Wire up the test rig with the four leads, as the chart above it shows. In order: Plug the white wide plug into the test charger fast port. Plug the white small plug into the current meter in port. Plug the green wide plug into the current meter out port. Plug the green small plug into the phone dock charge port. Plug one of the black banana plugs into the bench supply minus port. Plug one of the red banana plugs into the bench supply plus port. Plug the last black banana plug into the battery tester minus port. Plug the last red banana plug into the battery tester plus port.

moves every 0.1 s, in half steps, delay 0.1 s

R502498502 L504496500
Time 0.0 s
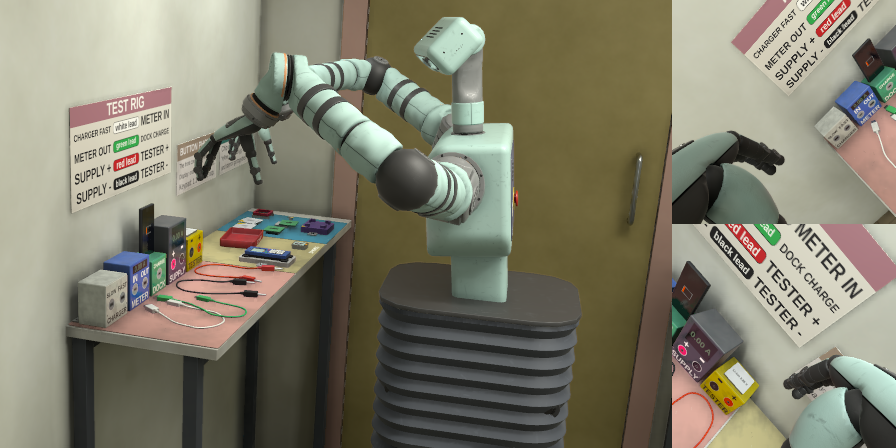C515 R460600752500600500402500521080t513490603i518589604m503590605e531554805 L462584621500600500598500479080t513510603i518411604m503411605e533570569

Lm500501500
Li498500500m500516499
R504496500 Li497500500m500537488
Li496500500m501548468
Lm502538463
Li498500500m502518471
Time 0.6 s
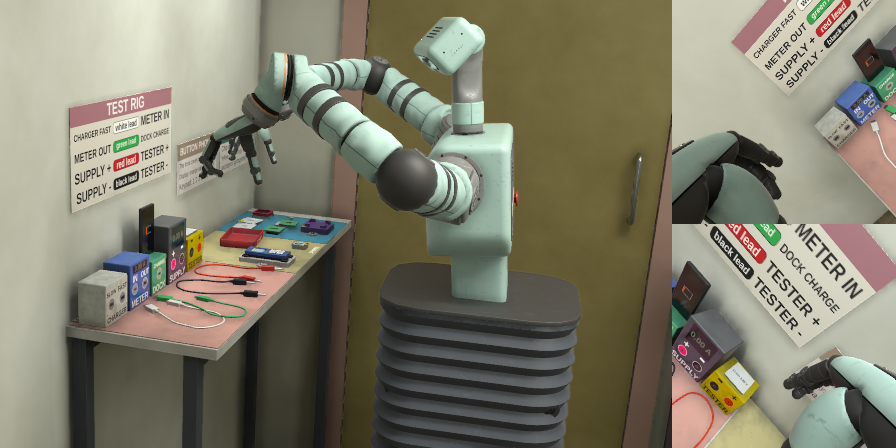C515 R461600751500600500402500521080t513490603i518589604m503590605e531554805 L462584621500600500598500479063t513510603i514411604m504458579e533570569

hold
Lm500502494
Lm500500496
Rm500499500
Ri498500500m500484499
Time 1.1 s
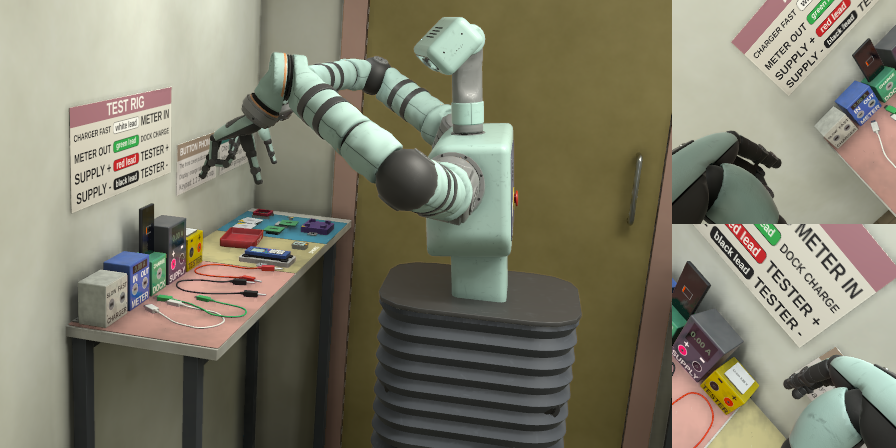C515 R461600751500600500402500521080t513490603i518589604m503589605e531554805 L462584621500600500598500479061t513511603i513411604m505463563e533570569

Ri496500500m500463488 Lm500500499
Ri496500500m501452468
Ri497500500m502462462
Rm502482471
hold
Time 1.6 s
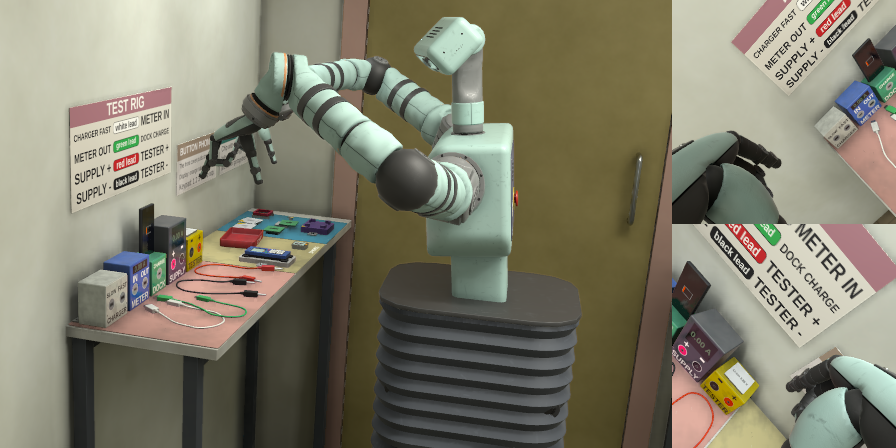C515 R461600751500600500402500521061t513490603i513589604m505538570e531554805 L462584621500600500598500479061t513511603i513411604m505463562e533570569

Rm500498494
Rm500500496
R504490502m500500497 L504490502
R504476502e506476496 L506476502e510468501
R506458502500500502500e511456493 L508458501500500502500e518442501
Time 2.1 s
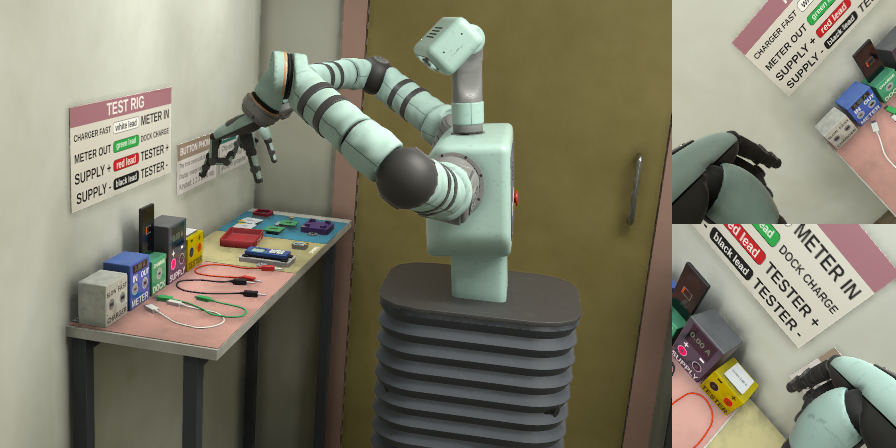C515 R460598752500600500402500521061t513489603i513589604m505537563e532552805 L461582622500600500598500479061t513511603i513411604m505463562e534568569

R506446500e511446491 L508446501e522424504
R506446500e509448489 L508446501e520420507
R502456502e505456490 L504456500e520426507
R500464502e505460492 L500464500e520428507
R500464502e505458492 L498462502e521420510
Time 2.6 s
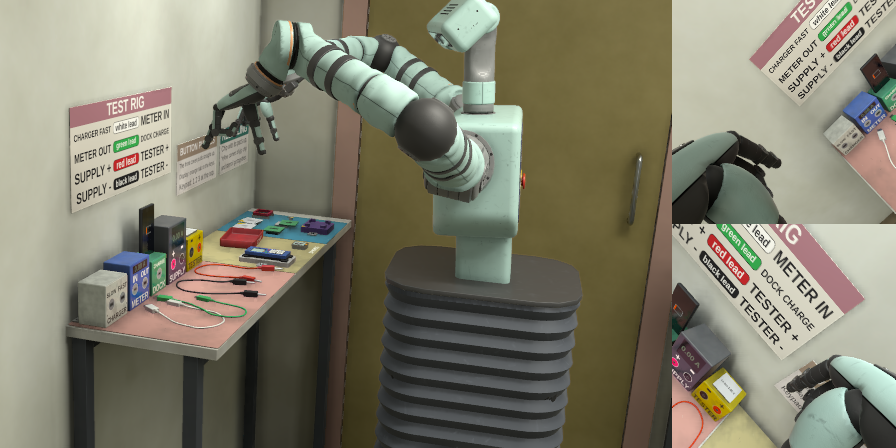C515 R461585751500600500402500521061t513489603i513589604m505537563e534538803 L462569621499600500598501479061t513511603i513411604m505463562e539548571

R500466502e503458492 L500464502e523414514
R502480502e500468494 L502476502500500500500e523424514
R502494502500500500500e498486496 Le513454511
hold
hold
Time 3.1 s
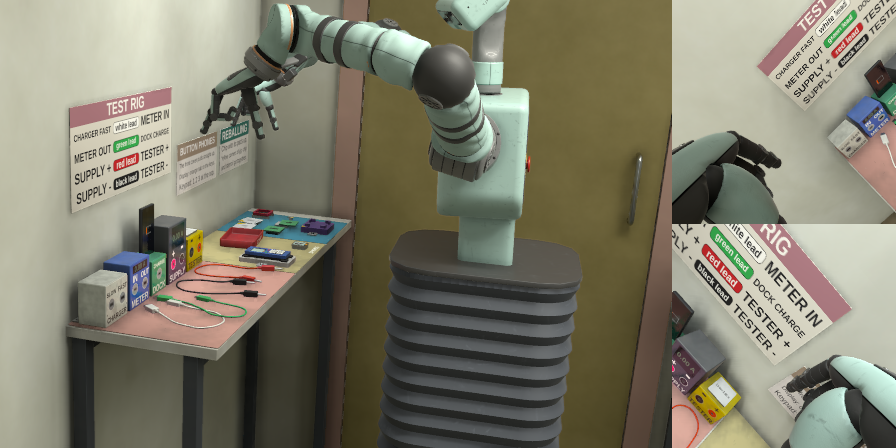C515 R461581752500600500402500521061t513489603i513589604m505537563e535532802 L462565622500600500598500479061t513511603i513411604m505463562e544532573

hold
hold
hold
R506494502 L502498500502500502500
L492504497506498504500e496512494
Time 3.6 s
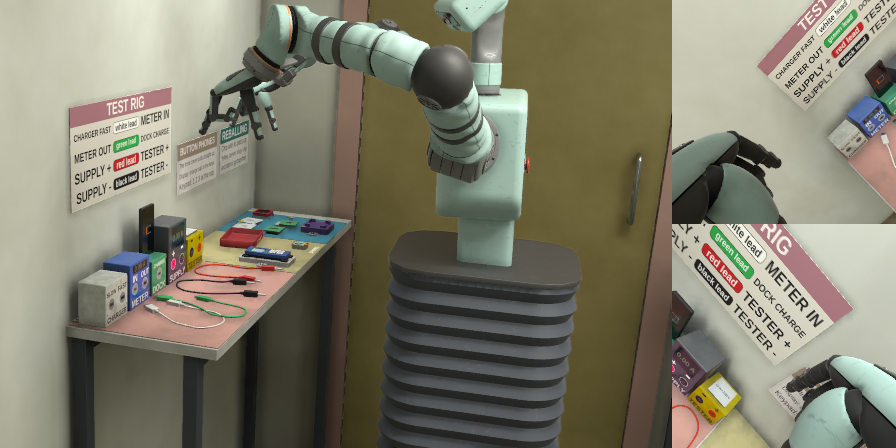C515 R460581752500600500402500521061t513489603i513589604m505537563e535531802 L461565622499600501598501479061t513511603i513411604m505463562e543533573

L480510495509496509500e495520490
L470518496513498513500e491530487
L462526501517500515500
L455532513519502517500e471556486
L450538532521506520500e463560489
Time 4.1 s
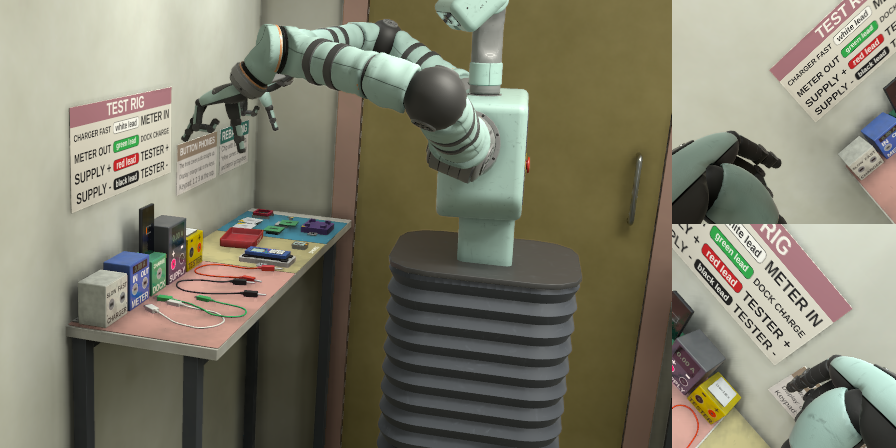C515 R460581751500600500402500521061t513489603i513589604m505537563e535532802 L451572622488598514597515481061t513511603i513411604m505463562e539543570

L446542558522512524500e450562498
L447544588520520526500e437564507
L453542621518528527500e422558522
L465534652516538529500e413548538
L487526676512548533500e408532551
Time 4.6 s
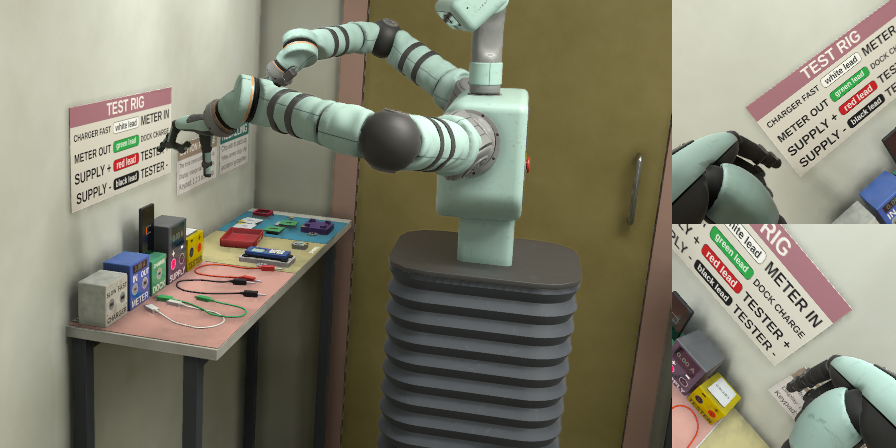C515 R460581751500600500402500521061t513489603i513589604m505537563e535531802 L437584649472589536585540465061t513511603i513411604m505463562e521559574

L512516691505556536500e407512565
L538508699499562540500e408490580
L566510691491568541500e415474588
Re498500498 L592514675485574543500e429454593
L608526648481578541500e441442600
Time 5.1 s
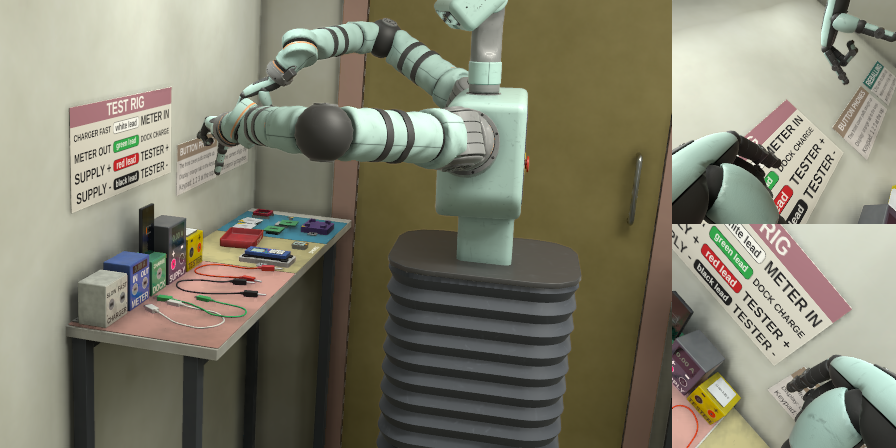C515 R460581752500600500402500521061t513489603i513589604m505537563e535531802 L448588701468580551532559426061t513511603i513411604m505463562e498555595

L614538615475578538500e457428597
L609548576467574536500e473416596
L597552539464568531500
L580556506460562527500
L557550482460554525500
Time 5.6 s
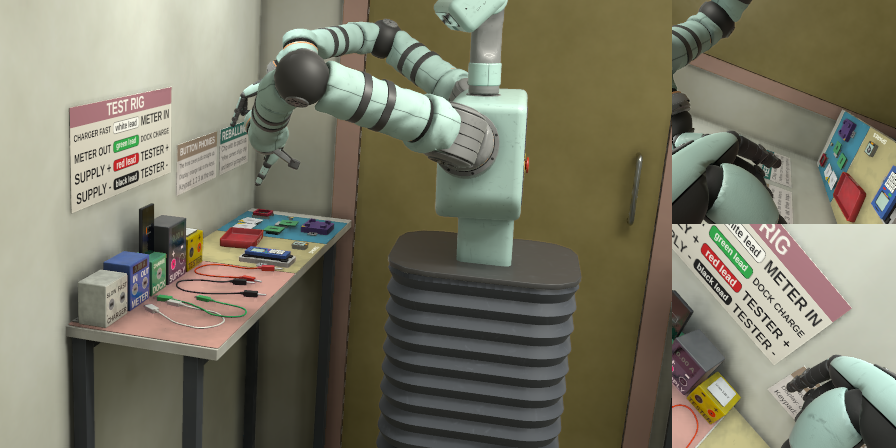C515 R461581752500600500402500521061t513489603i513589604m505537563e535531802 L475603719475586545460533414061t513511603i513411604m505463562e492535619

L538540469462544521500
L525530462467534516500
L513520463471524512500
L506512470479516509500
L503504482488510505500
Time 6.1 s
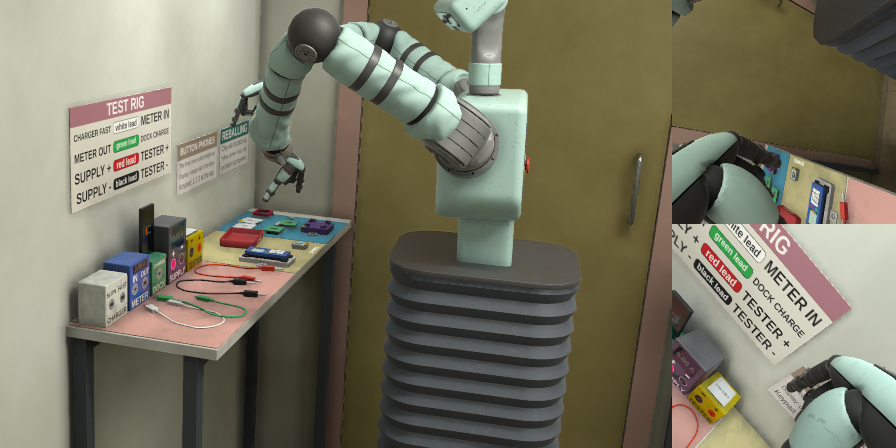C515 R461581752500600500402500521061t513489603i513589604m505537563e535531802 L481611709473592527433502426061t513511603i513411604m505463562e496522631

hold
L502498498
hold
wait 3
L504494498
hold
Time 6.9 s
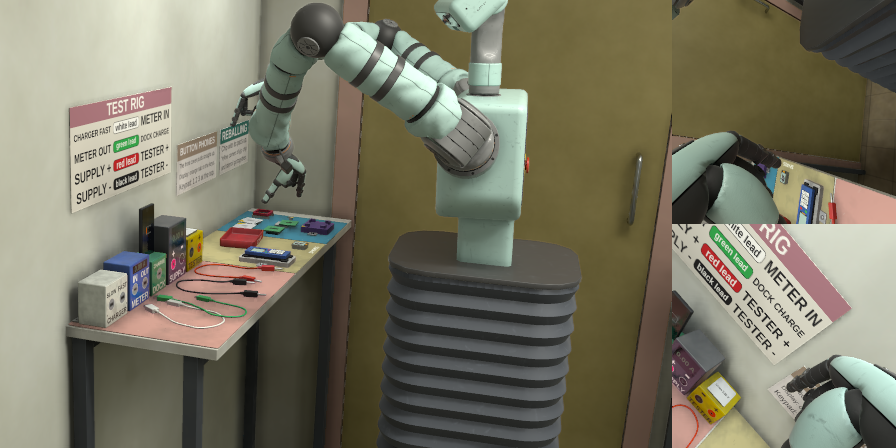C515 R461581752500600500402500521061t513489603i513589604m505537563e535531802 L481611708473593526432500427061t513511603i513411604m505463562e497521632

L504496498
hold
L502496500
hold
R502498498498502500500
R506504500492506497500
R510512503480516495500
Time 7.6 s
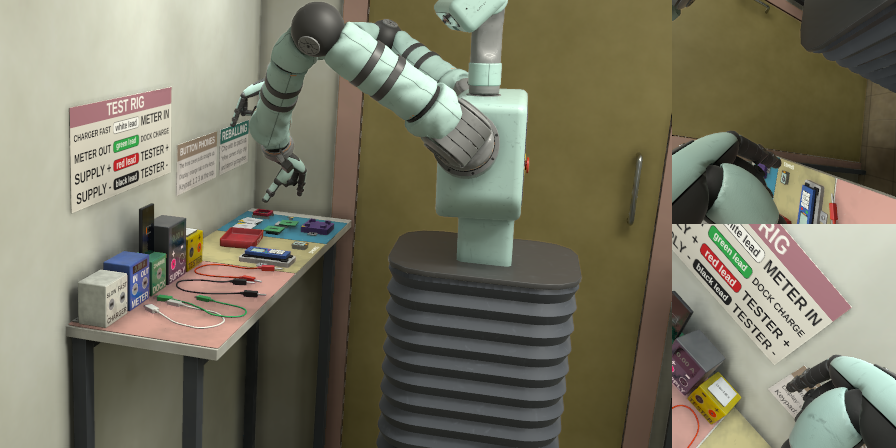C515 R461582752501600497403501523061t513489603i513589604m505537563e535532802 L481611708473593526432500427061t513511603i513411604m505463562e497521632

R516522505469528490500e505518516
R520530507457540485500e510522523
R525536510445552480500e516532531
R529540514436566473500e521542538
R531538518430580467500e529542540
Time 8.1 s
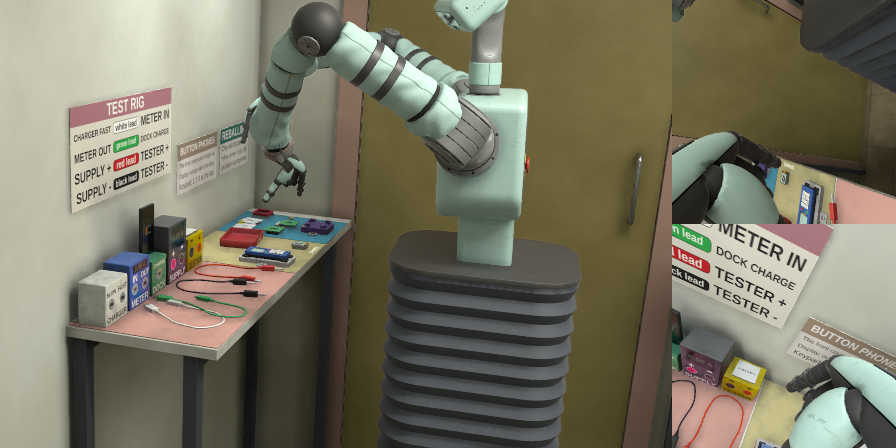C515 R466590753505588453423534554061t513489603i513589604m505537563e539539810 L481611708473593526432500427061t513511603i513411604m505463562e497521632

R532538522425592460500e535542541
R534536527423602454500e541544541
R536534535424610446500e549546542
R537534543424616436500e553542538
R539532549425620428500
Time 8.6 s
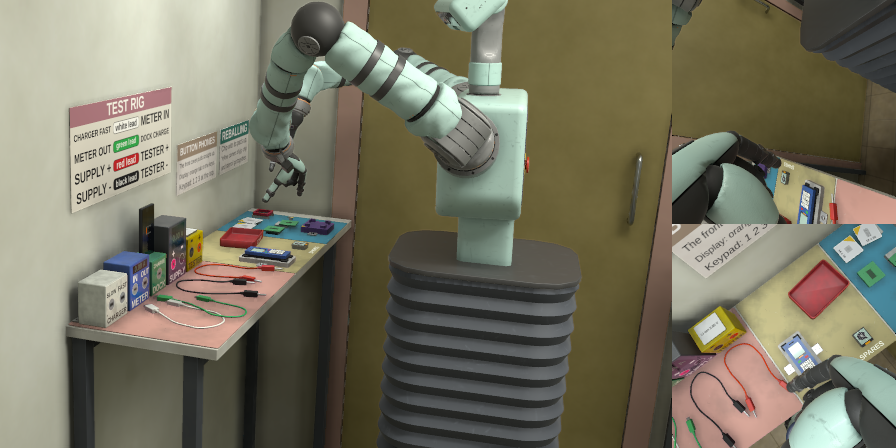C515 R474600760463542417512591540061t513489603i513589604m505537563e552551821 L481611708473593526432500427061t513511603i513411604m505463562e497521632

R542530553429620425500
R546528555432618419500
R546524553434612417500
R547522549436606417500e563514517
R547518544440598419500e559512512
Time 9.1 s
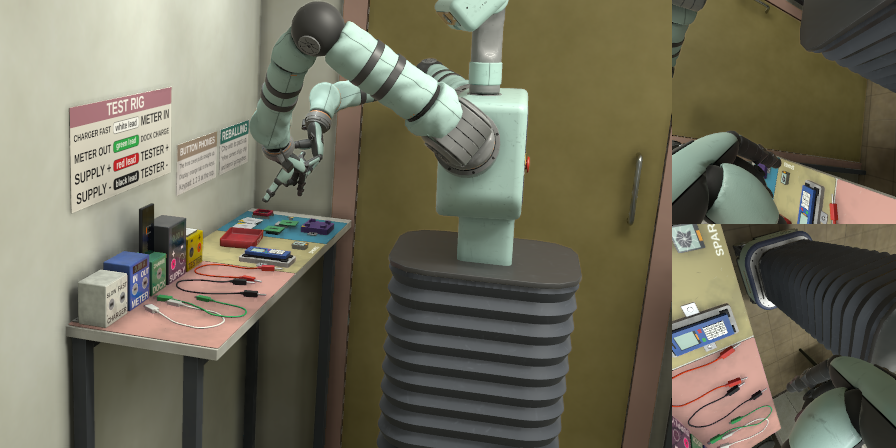C515 R484608777421548461561548436061t513489603i513589604m505537563e571556828 L481611708473593526432500427061t513511603i513411604m505463562e497521632

R547512540443588424500e554504508
R544508533447578430500
R536502527454568439500
R528500522462558449500
R523498516469546460500
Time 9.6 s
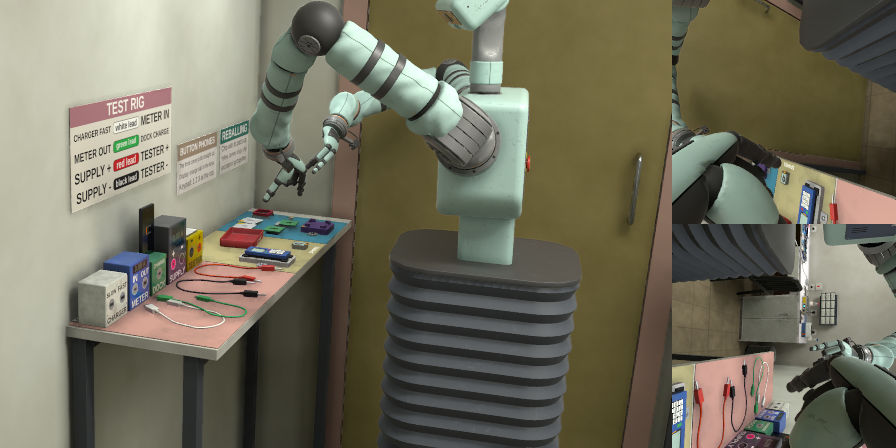C515 R495611787443580482507483402061t513489603i513589604m505537563e584554829 L481611708473593526432500427061t513511603i513411604m505463562e496521632

R517498511476532470500e518500499
R512498505483518481500
R506496500493508491500
hold
hold
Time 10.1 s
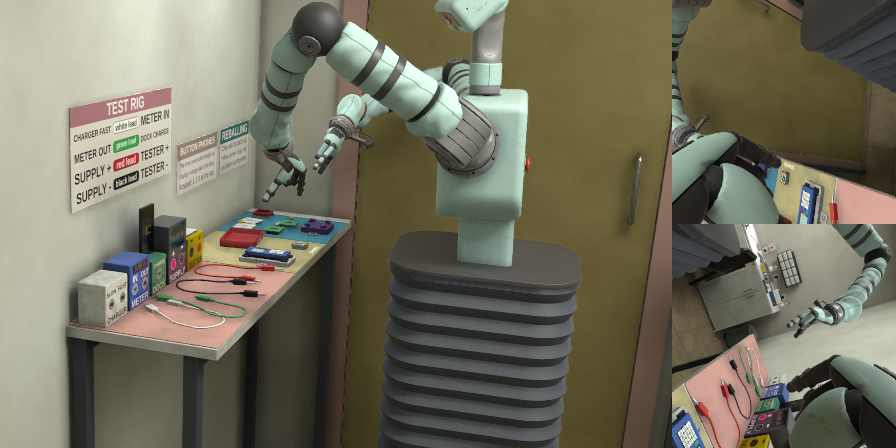C515 R498612789453586480487470405061t513489603i513589604m505537563e586553829 L481611708473593526432500427061t513511603i513411604m505463562e497521632

hold
hold
R502494496
R504494494
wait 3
B501502500
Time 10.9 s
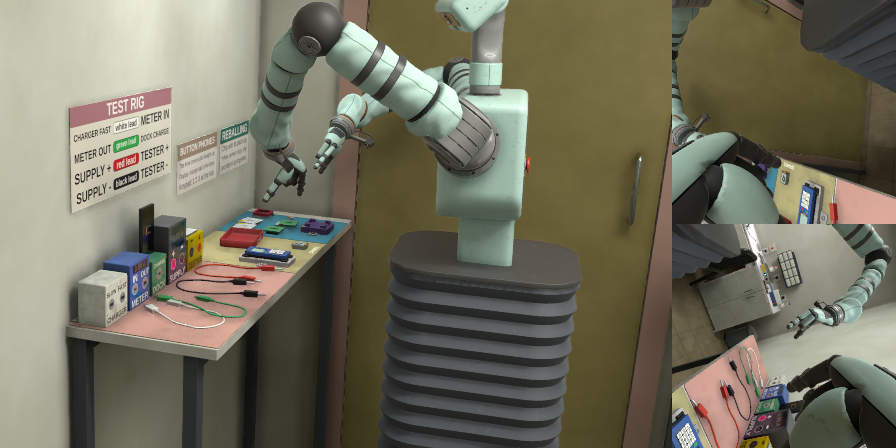C515 R498611789453586480487470405061t513489603i513589604m505537563e587553829 L481611708473593526432500427061t513511603i513411604m505463562e497521632

B506508499
R500496496 B513517498
B520528497
B527537497
B532543496
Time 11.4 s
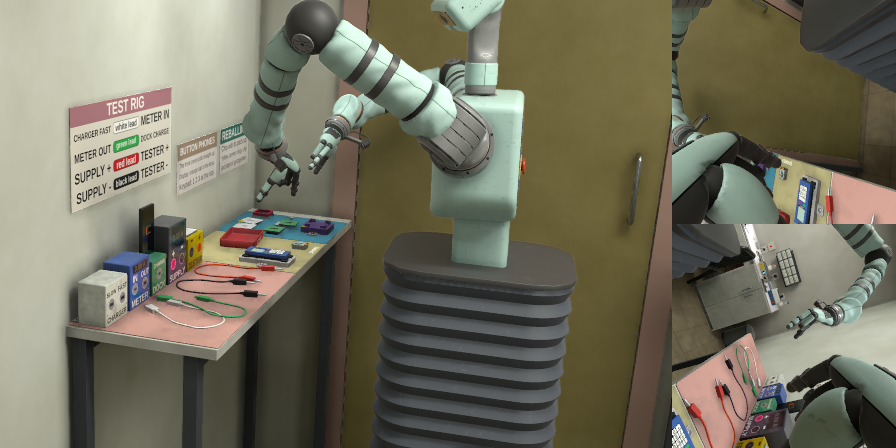C515 R492611783452586480487470406061t513489603i513589604m505537563e577553819 L474611703472593525431500427061t513511603i513411604m505463562e486521623

B535548495
B537551495
L506496502 B537551495
B535548495
B532543496
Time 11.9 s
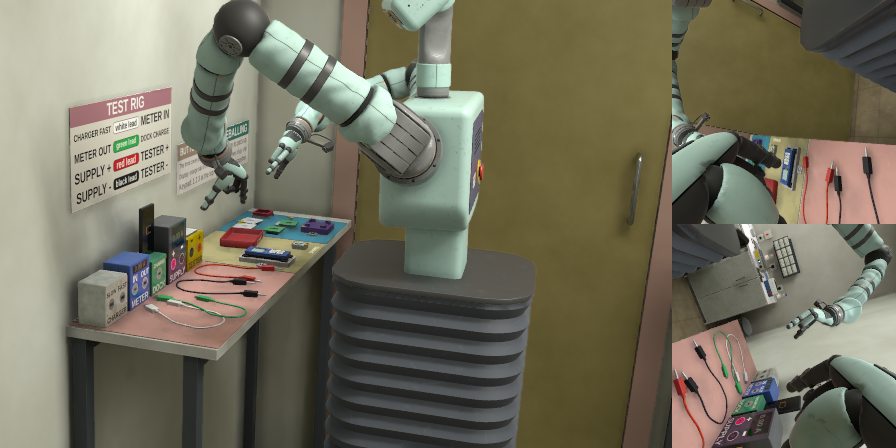C515 R467611761453586481485471406061t513489603i513589604m505537563e554553797 L448611681473593526430500428061t513511603i513411604m505463562e459521603

B527537497
B521529497
B514519498
B507509499
hold
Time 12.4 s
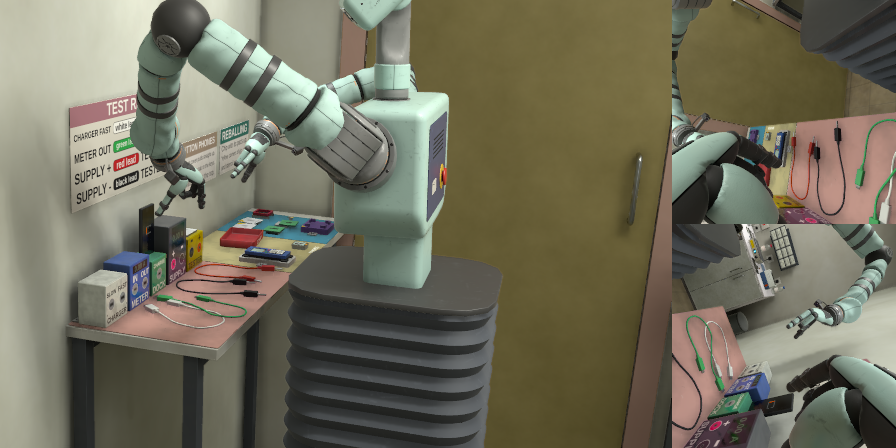C515 R452611748452586482484471406061t513489603i513589604m505537563e543553786 L432611669474593527429501429061t513511603i513411604m505463562e446520593

hold
hold
hold
hold
hold
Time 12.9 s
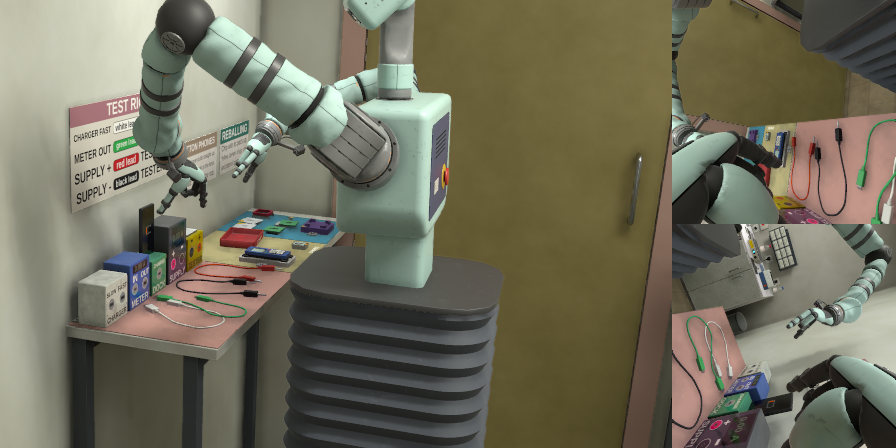C515 R454611750452586481484470406061t513489603i513589604m505537563e543553786 L433611670473593526429500429061t513511603i513411604m505463562e446521593

hold
hold
hold
E499500
E487504
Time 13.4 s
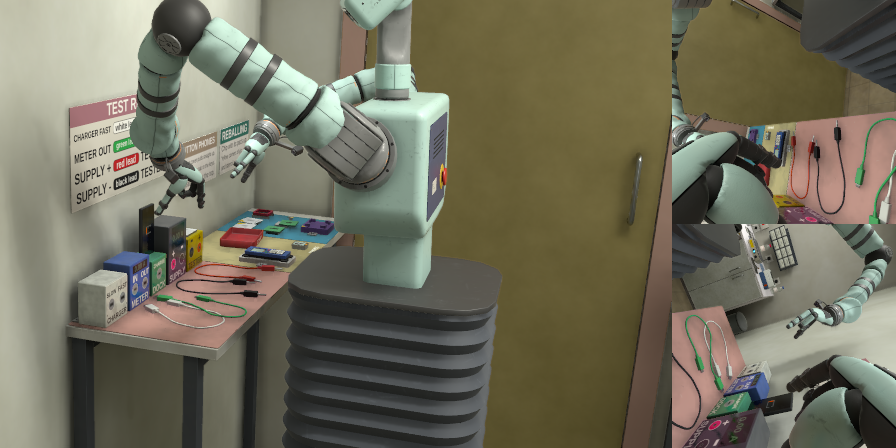C515 R453611750452586481484470406061t513489603i513589604m505537563e543553786 L433611670474593527429500429061t513511603i513411604m505463562e446521593

E463511
E441518
E436520
E453515
hold
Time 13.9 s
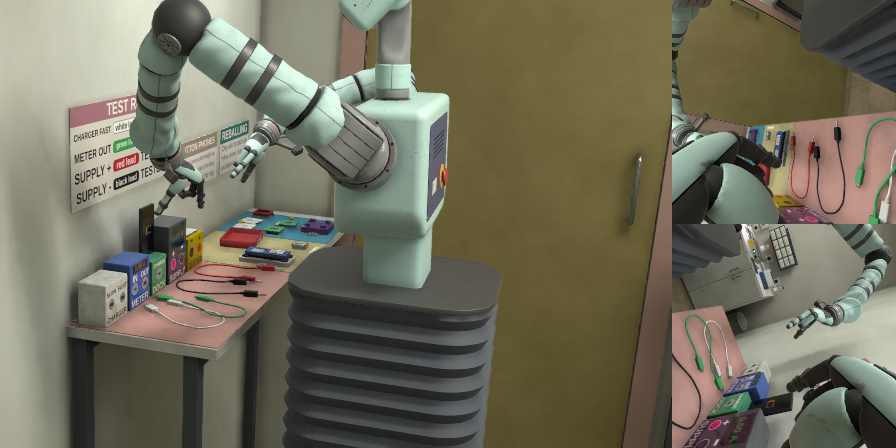C515 R453611750452586481484471406061t513489603i513589604m505537563e543553786 L433611670474593527429500429061t513511603i513411604m505463562e446521593

hold
hold
hold
hold
hold
R498510499t500502501i500498501 L498512499t500498501i500502501
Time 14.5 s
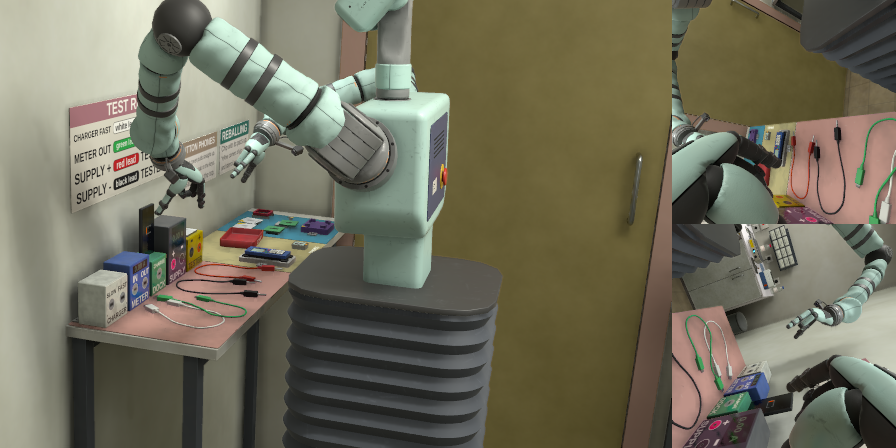C515 R453611750452586481484470406061t513489603i513589604m505537563e543553786 L433611670474593527429500429061t513511603i513411604m505463562e446521593

R493526498t500507501i499493501 L494528500t500493501i500507501
R489546497t500510498i499489496 L490548501t500490498i499511496
R485560498t500512494i500488492 L484564502t500488494i500511493
R483566496i500491489 L482576503i500512487
R483564496i501491488 L480584503i500511489
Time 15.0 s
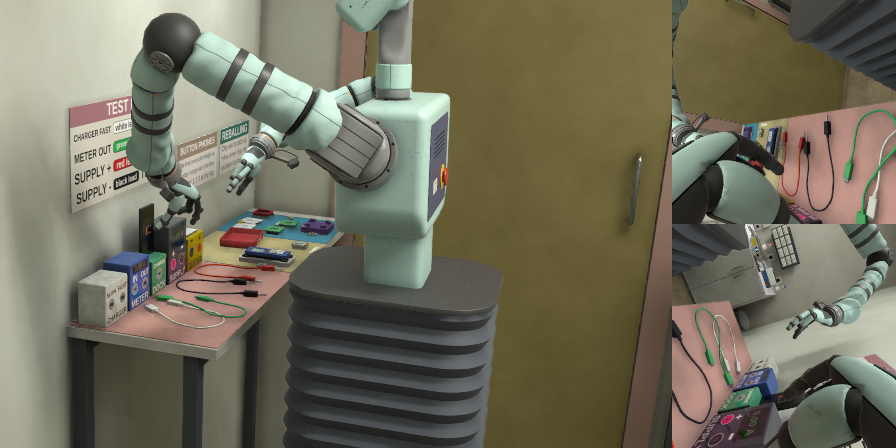C515 R450623750452586481484470406041t513502602i513575601m505537563e536562788 L430624671474593527429500429041t513498602i513424600m505463562e439533596

R487548497500502502500t497499492i501490493 L477586506t497501492i500511493
R495532497i501489496 L472582505i501509498
R499514496t499499487i501491499 L469572506t499501488i501505500
R501502498t499506492i500495500 L467560506t499494491i500504500
Rt500511495i500496500 L472544505t501490495i500502500
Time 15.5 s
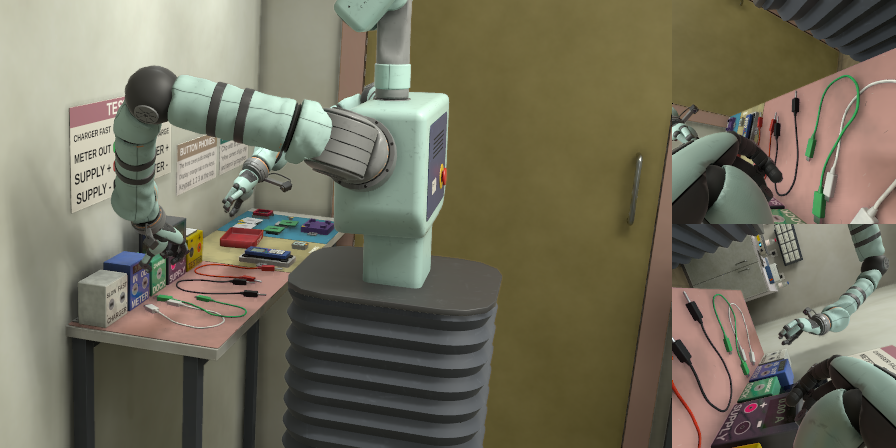C515 R447634750452585481483470406029t513507594i514561591m505537563e533568788 L422647673474593527429501429030t513493595i514438592m505463562e433553601

Rt501511497 L480528503t501490497
R501496498t501508499 L490512501t500498499i500503499
Rt501502499 Lt500496498i501508497m500500498
Lt500499499i500499500m500501500
Rt500501500 Lt501497500i500498501m500500501
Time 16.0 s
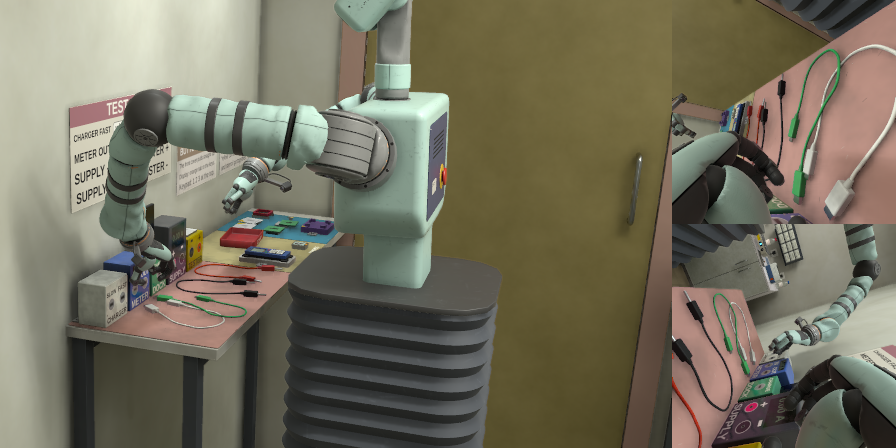C515 R447634750452586481483470406016t514518591i514558592m505537563e533568788 L418652674474593527429500429017t513483590i515444590m505463562e433558603

Rt500500499i500498500 Lt500499501m500500501
Rt500506499i501493498m500500498
Rt500501500i500499500m500500499 L501498498
Rt501506499i501496498m500500499 L501498496
Rt500500501i499504501m500500501
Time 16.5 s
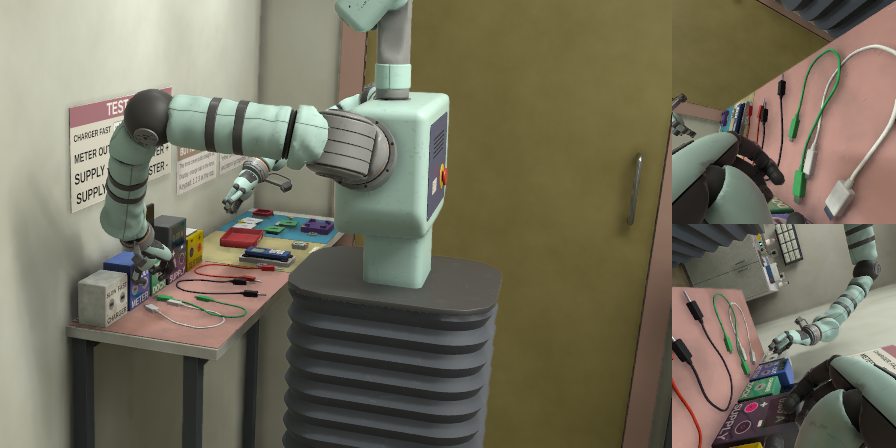C515 R447634750452586481483470406012t514521590i515554591m505537561e533568788 L418652674474593527429500429017t514482591i514440592m505463562e433558603

hold
hold
L502512500500502500500
L502528500
L504536499500504502500
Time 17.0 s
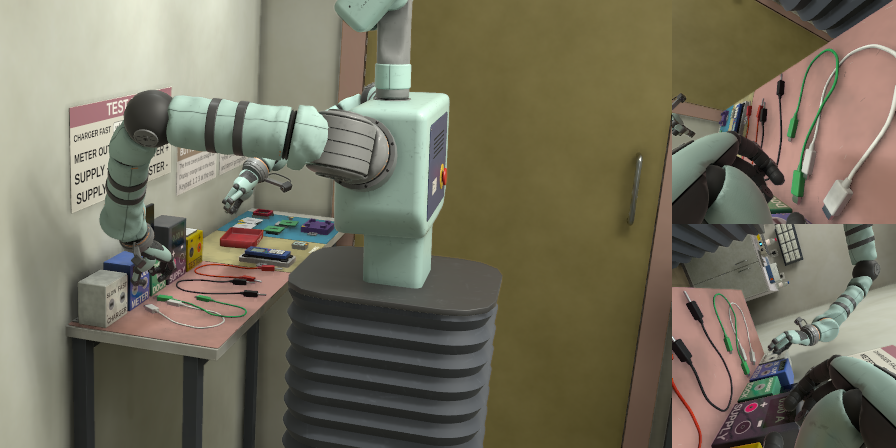C515 R447634750452585481483470406013t514521591i514558592m505537562e533568788 L418655674474593527429500430017t514482591i514440592m505463562e433561603

L504538499
L504534499500502500500
L503528497
L503524497
L501520498
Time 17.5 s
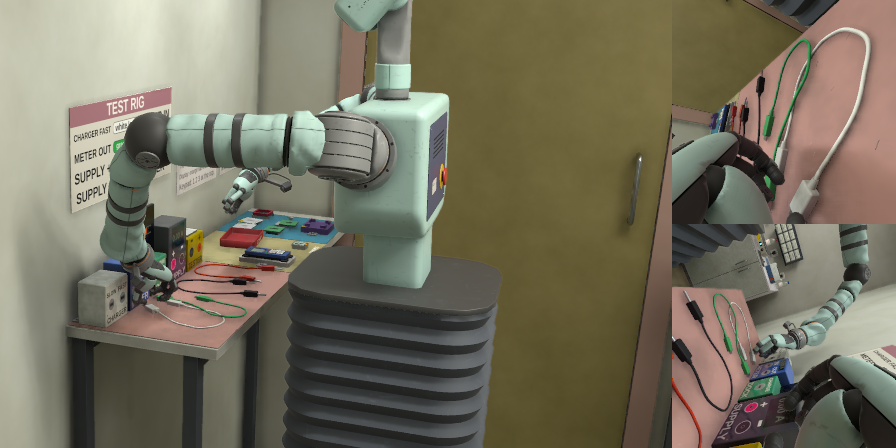C515 R447634750452586481483470406013t514521591i514558592m505537562e533568788 L418665674474593527427500431017t514482591i514440592m505463562e433569605

L501512498
L501508498
hold
L501500498
hold
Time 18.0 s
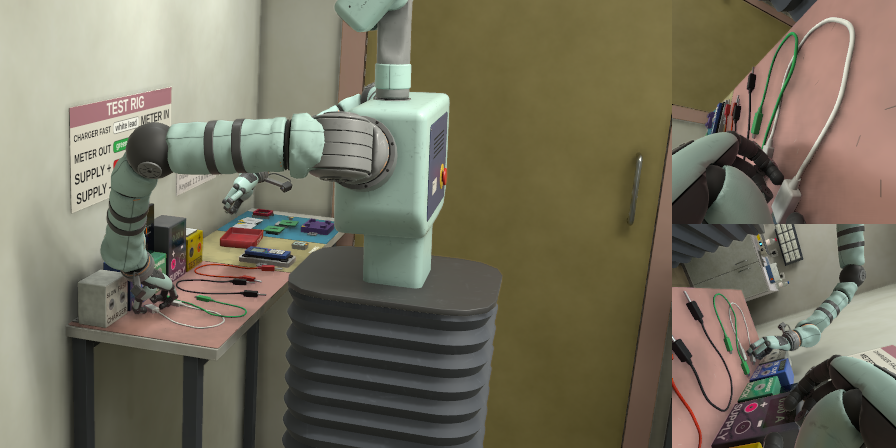C515 R447634750452585481483470406013t514521591i514558592m505537562e533568788 L418668674474593527427500431017t513482591i514440591m505463562e433572605

Li499499501
Lt501497500i500502501
Lt501495500i500505501
L501498498
Lt501496500i501505500
Li501505500
Li501505500
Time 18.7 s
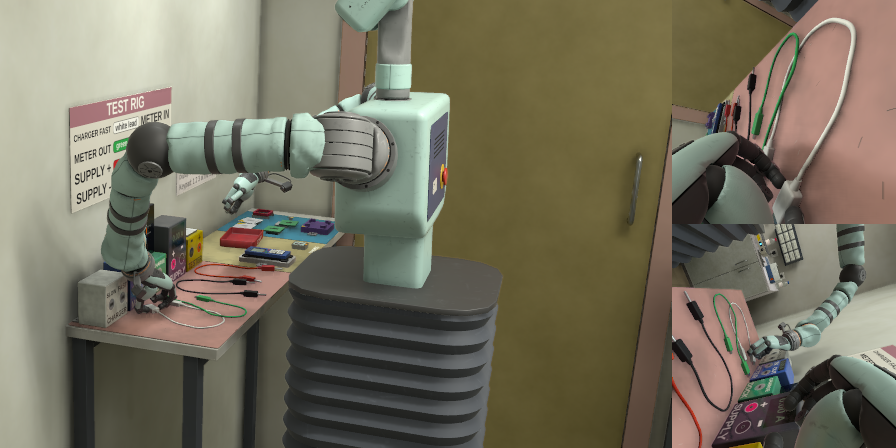C515 R447634750452585481483470406013t514521591i514558592m505537562e533568788 L419667675474593527427500431009t515476591i515445592m505463562e433572605

Lt500498500i500505500
Lt500497500i500505500
Lt500500499i500502499
Lt500494497i501506497m500500498
Lt501489495i502510494m500500497
Lt501489495
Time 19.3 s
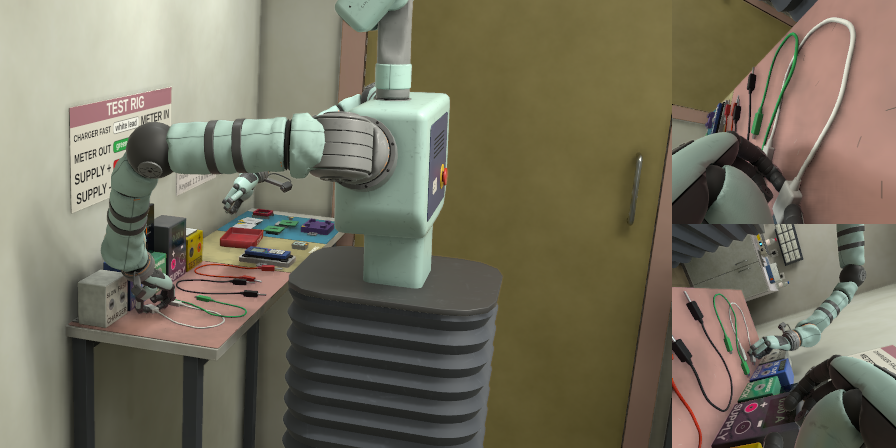C515 R447634750452585481483470406013t514521591i514558592m505537562e533568788 L418668674474593527427500431006t514475590i515449591m505463561e433572605

Lt501491496i502508496m500500497
Lt501490495i502510495m500500497
Lt501489495i502511494
Lt501488494m500500497
Lt501490495i502510495
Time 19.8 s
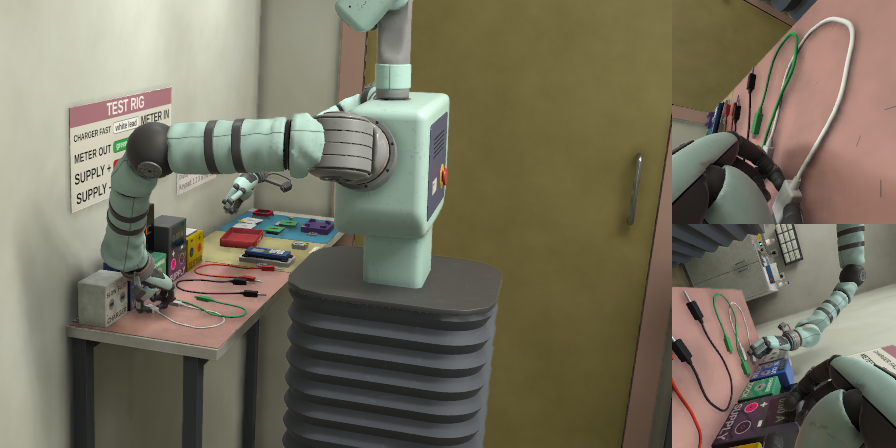C515 R447634750452585481483470406013t514521591i514558592m505537562e533568788 L418668674474593527427500431006t515475590i515449591m505463557e433571605

Lt500494497i501506497m500500497
Lt500496498i501505498
Lt501495497i501506497m500500498
R501496496 Lt500496498i501505498m500499498
R499496488
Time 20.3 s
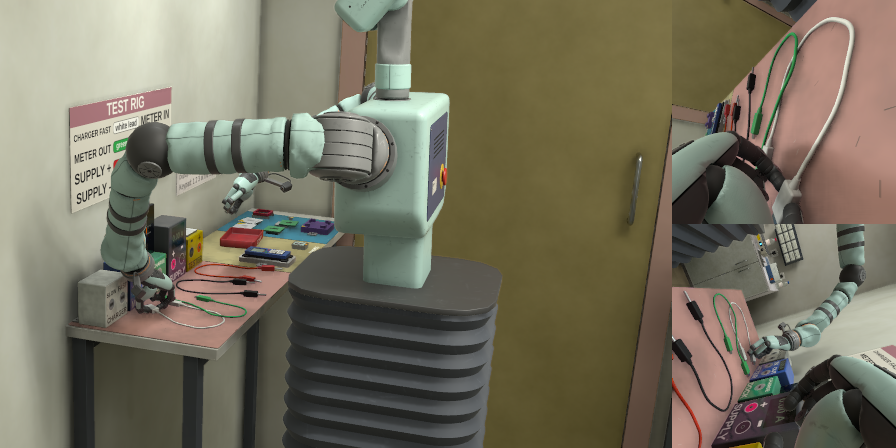C515 R447634750452586481483470406013t514521591i514558592m505537562e533568788 L418667674474593527427500431006t515475590i515449591m505463554e433571605

R496496476 L501496498t500495498
R493498465 L509484496t500494497i501507497
R493498456 L517470494t500496498i500505497
R491496447 L524452490500496500500
R489496439 L529440484500492500500
